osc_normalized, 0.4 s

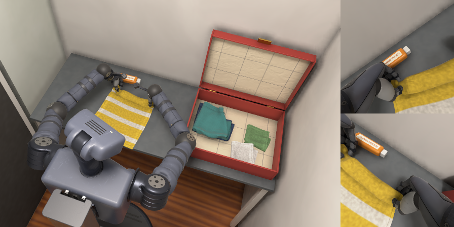R 647 -7 23, -22 12 -97, 98 1 -22, 7, tips 16 39 122, 21 61 124, 4 60 124, -13 58 122, -28 60 109. L 682 202 23, -21 -12 -97, -98 0 21, 11, tips 16 -37 122, 21 -62 125, 4 -62 125, -12 -59 122, -28 -61 109. Base. Camera -316 -331 1484, 54 12 -83, 31 -95 7

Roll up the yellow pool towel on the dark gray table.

[-0.001, 0.000, -0.006, 0.004, -0.034, 0.000, 0.77, -0.007, -0.036, 0.011, 0.001, 0.013, 0.009, 0.000, 0.000, 0.000, 0.000, -0.007, 0.000, 0.001, -0.007, 0.000, -0.002, 0.001, -0.013, -0.001, -0.024, 0.002, 0.75, 0.000, 0.000, 0.000, 0.000, 0.000, 0.000, 0.000, 0.000, 0.000, 0.000, 0.007, 0.000, 0.000, 0.007, 0.000, 0.000, 0.000, 0.000]
